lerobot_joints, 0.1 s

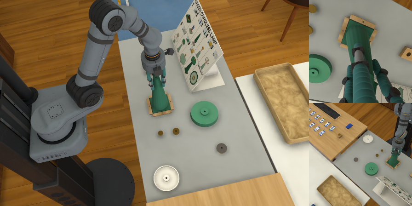R joints -21 -6 29 123 -9 33 134, 480 199 192, 0 0 -100, -91 42 0, 44. Torso joints 863. Camera 420 -563 1244, 2 53 -85, 98 -19 -10
{"j1.pos": -21.1, "j2.pos": -6.4, "j3.pos": 28.5, "j4.pos": 123.3, "j5.pos": -8.6, "j6.pos": 32.8, "j7.pos": 134.0, "grip.pos": 34, "t1.pos": 862.8}

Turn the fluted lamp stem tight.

{"j1.pos": -20.8, "j2.pos": -6.7, "j3.pos": 28.6, "j4.pos": 123.1, "j5.pos": -8.7, "j6.pos": 32.9, "j7.pos": 132.5, "grip.pos": 28, "t1.pos": 862.8}
